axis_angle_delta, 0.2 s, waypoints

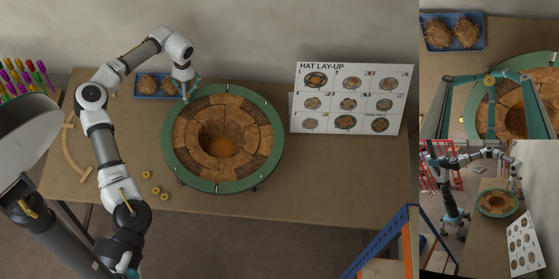R 109 -813 138, -1 0 -100, -96 26 0, 22, tips 0 -17 198, 17 1 197, -11 14 198. Base. Camera -336 156 1748, 17 -44 -88, -95 -31 -2

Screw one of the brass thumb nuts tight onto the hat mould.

position: -0.1 0.0 0.1; rotation: 0.00 0.00 -1.00 18.0; gripper: 0.6; thumb: 0.0 2.0 -0.7; index: -3.4 0.0 -1.2; middle: 1.8 -3.1 -1.3
base: 0.0 0.0 0.0
